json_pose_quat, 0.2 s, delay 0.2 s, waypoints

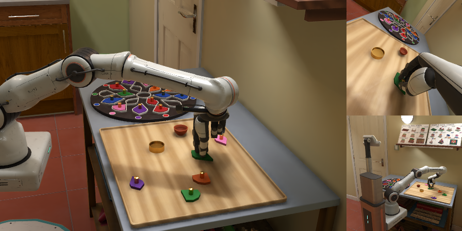R 723 -99 36, 1 0 -100, 0 100 0, 2, tips 21 55 176, 34 79 178, 8 78 177, -14 57 89, -30 56 79. Base. Camera 508 -1400 789, 8 90 -43, 100 -8 2
{"arm": {"position": [0.723, -0.099, 0.036], "rotation": [0.003, 0.001, 1.000, 0.000], "gripper": 0.002, "thumb": [0.021, 0.055, 0.176], "index": [0.034, 0.079, 0.178], "middle": [0.008, 0.078, 0.177], "ring": [-0.014, 0.057, 0.089], "little": [-0.030, 0.056, 0.079]}, "base": [0.000, 0.000, 0.000]}

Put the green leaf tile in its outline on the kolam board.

{"arm": {"position": [0.723, -0.099, 0.056], "gripper": 0.000, "thumb": [0.022, 0.064, 0.173], "index": [0.033, 0.073, 0.176], "middle": [0.008, 0.074, 0.175], "ring": [-0.014, 0.058, 0.082], "little": [-0.030, 0.058, 0.074]}, "base": [0.000, -0.001, 0.000]}
